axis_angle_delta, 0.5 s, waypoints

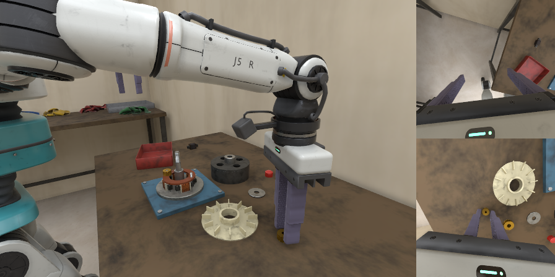R 292 -702 22, 0 0 -100, 71 70 0, 28. L 500 80 239, 0 0 -100, 0 -100 0, 128. Base. Camera -35 -801 292, 74 61 -29, 63 -78 -5

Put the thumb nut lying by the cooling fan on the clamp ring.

right position: 0.0 -0.1 -0.7; rotation: -0.38 -0.89 -0.26 0.1; gripper: 0.0
left position: -0.1 0.0 0.0
base: 0.0 0.0 0.0
